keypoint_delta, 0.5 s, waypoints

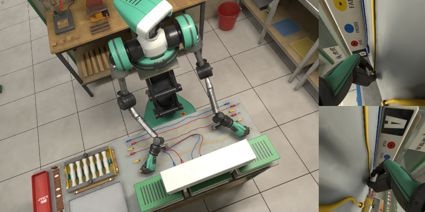R -275 1359 252, -80 53 -27, 31 -1 -95, 0, tips 15 36 124, 16 57 126, 7 44 66, -9 40 59, -21 40 54. L 392 1359 490, 80 53 29, -35 2 94, 0, tips 14 -37 124, 16 -57 126, 7 -44 67, -10 -41 59, -21 -40 53. Base. Camera 1370, -11 88 45, 99 12 0

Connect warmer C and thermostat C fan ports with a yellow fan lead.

R489471533503500489510500481t502508498i502490497m500501497r499502498l500501498 L472459561508500478503500476t502490497i502511497m500499496r500499498l500498498 B500500500
